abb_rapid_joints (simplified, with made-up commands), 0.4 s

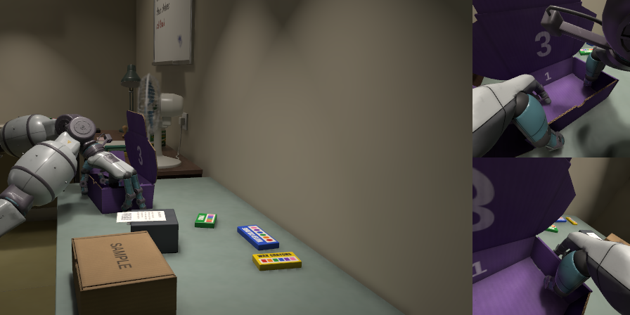R joints 38 1 -18 114 -43 -112 74, 647 -196 27, 17 -6 -98, 26 -96 11, 27, tips 23 40 152, 30 114 158, 6 62 153. L joints 60 32 -47 108 52 -68 34, 650 -16 26, -26 -32 -91, -89 45 10, 52, tips 22 -8 153, 24 -106 154, 8 -54 91. Torso joints 445. Base. Camera 11 -1364 416, 67 72 -18, 74 -67 4
T_ROB_R: MoveAbsJ [38.2,0.7,-17.8,114.1,-42.8,-111.5,73.8], v10, fine, tool0;
T_ROB_R: g_MoveTo 27.3;
T_ROB_R: Set_thumb [22.8,40.3,151.7];
T_ROB_R: Set_index [29.7,114.0,157.8];
T_ROB_R: Set_middle [6.1,61.8,153.4];
T_ROB_L: MoveAbsJ [60.4,32.2,-46.8,108.1,51.8,-68.0,33.6], v10, fine, tool0;
T_ROB_L: g_MoveTo 51.9;
T_ROB_L: Set_thumb [22.1,-7.8,153.4];
T_ROB_L: Set_index [23.6,-105.9,154.3];
T_ROB_L: Set_middle [8.4,-54.4,91.5];
Set_torso [445.3];
Set_base [0.0,0.0,0.0];

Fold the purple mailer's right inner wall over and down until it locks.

T_ROB_R: MoveAbsJ [38.4,0.7,-17.7,113.8,-42.7,-111.5,73.8], v10, fine, tool0;
T_ROB_R: g_MoveTo 34.6;
T_ROB_R: Set_thumb [21.9,35.5,151.5];
T_ROB_R: Set_index [29.5,120.2,156.7];
T_ROB_R: Set_middle [6.1,66.2,152.6];
T_ROB_L: MoveAbsJ [61.0,31.6,-47.6,106.3,52.7,-69.8,33.6], v20, fine, tool0;
T_ROB_L: g_MoveTo 50.1;
T_ROB_L: Set_thumb [21.6,-9.2,153.5];
T_ROB_L: Set_index [21.2,-105.0,154.5];
T_ROB_L: Set_middle [8.4,-54.4,91.6];
Set_base [0.1,0.0,0.0];
